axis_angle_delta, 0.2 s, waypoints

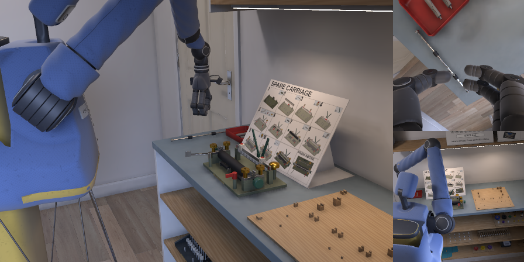R 599 278 117, -1 0 -100, -48 -88 0, 23, tips 0 -25 158, 15 20 160, -15 20 160. Base. Camera 323 -1454 597, 13 94 -30, 99 -15 -5

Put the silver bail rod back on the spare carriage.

position: -0.5 4.3 -0.3; rotation: 0.01 0.00 1.00 34.5; gripper: 2.0; thumb: 0.0 0.3 0.1; index: 0.0 0.0 0.0; middle: 0.0 0.0 0.0
base: 0.0 0.1 0.0
